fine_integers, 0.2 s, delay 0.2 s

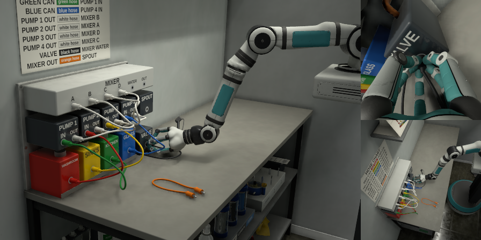R 760 291 42, 92 25 -31, -36 19 -92, 11, tips 0 -11 144, 14 -1 145, 7 14 147, -11 9 146, -10 -3 145. Base. Camera -110 1666 641, 45 -84 -29, -88 -48 3
75998,29059,4156,-13660,13817,-6963,1066,0,-1082,14395,1438,-54,14477,679,1382,14682,-1071,866,14562,-1049,-330,14476,0,0,0

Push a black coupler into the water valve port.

77076,28888,4081,-13279,13407,-7150,2043,0,1140,12785,-1795,621,11816,-1219,-1721,11751,1274,-1767,11703,2244,715,11611,-3,1,4
